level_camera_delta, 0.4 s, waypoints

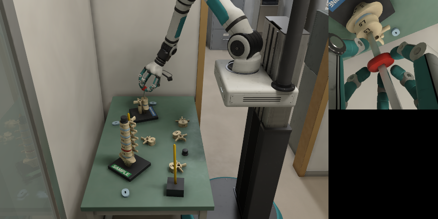R -115 749 1511, -55 81 -19, -76 -59 -29, 39, tips 0 -46 146, 29 -9 147, 12 16 146, -10 13 146, -29 -8 147. Base. Camera 1679, 0 51 86, 100 0 0

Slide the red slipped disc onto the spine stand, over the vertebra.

R500540500500500501503t500497500i499501500m500500500r500501500l502500499 B500500500
